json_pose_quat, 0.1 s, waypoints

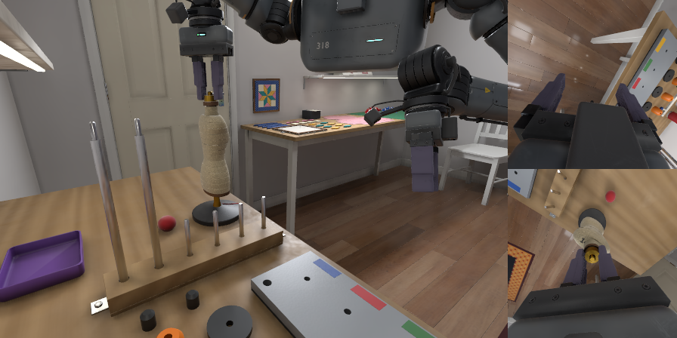R 442 -178 280, 0 0 -100, 38 -92 0, 25. L 329 224 123, 31 18 -93, 95 -10 30, 94. Base. Camera 860 217 297, -78 -54 -31, -56 83 -2
{"right": {"position": [0.442, -0.178, 0.280], "rotation": [0.002, 0.981, 0.195, 0.002], "gripper": 0.025}, "left": {"position": [0.329, 0.224, 0.123], "rotation": [0.042, 0.721, 0.669, 0.177], "gripper": 0.094}, "base": [0.000, 0.000, 0.000]}

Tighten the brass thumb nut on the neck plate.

{"right": {"position": [0.441, -0.179, 0.279], "rotation": [0.002, 0.999, -0.035, 0.001], "gripper": 0.000}, "left": {"rotation": [0.043, 0.723, 0.666, 0.178]}}
